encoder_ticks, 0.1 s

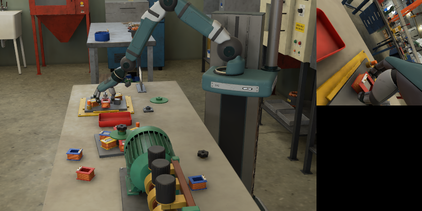R joints 80 46 105 -13 -27, 161 -589 50, -25 -16 -95, 52 -85 1, 39, tips 15 20 124, 20 74 126, 4 74 125. Torso joints 635. Base. Camera 1774 352 681, -87 -36 -33, -38 93 -1
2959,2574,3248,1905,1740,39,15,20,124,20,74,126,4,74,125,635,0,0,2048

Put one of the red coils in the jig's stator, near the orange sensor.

2959,2582,3245,1901,1740,24,16,35,121,20,64,124,5,69,124,635,0,0,2048
